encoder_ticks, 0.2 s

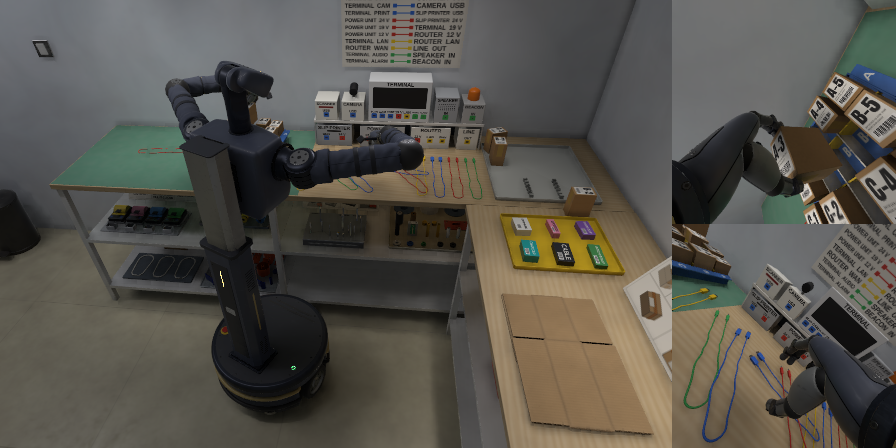R joints 109 62 -122 107 93 -19 2, 581 -212 168, 23 21 -95, 72 62 31, 64, tips 15 7 124, 24 86 126, 7 87 126, -10 40 66, -21 39 60. L joints 113 61 -115 94 54 -79 42, 588 478 223, -14 49 -86, -96 -27 0, 73, tips 15 -1 124, 24 -90 126, 6 -90 125, -10 -43 56, -22 -42 51. Torso joints 680. Base. Camera -890 -965 1091, 66 43 -62, 53 -85 -3
3294,2757,662,3262,3110,1837,2068,64,15,7,124,24,86,126,7,87,126,-10,40,66,-21,39,60,3339,2745,739,3122,2664,1145,2530,73,15,-1,124,24,-90,126,6,-90,125,-10,-43,56,-22,-42,51,680,0,0,2048

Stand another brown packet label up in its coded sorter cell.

3293,2757,662,3262,3112,1837,2066,64,15,7,124,24,86,126,6,87,126,-10,40,66,-21,39,60,3296,2690,751,2977,2680,1203,2485,58,16,-29,123,23,-76,126,6,-77,124,-11,-43,56,-22,-42,51,680,0,0,2048
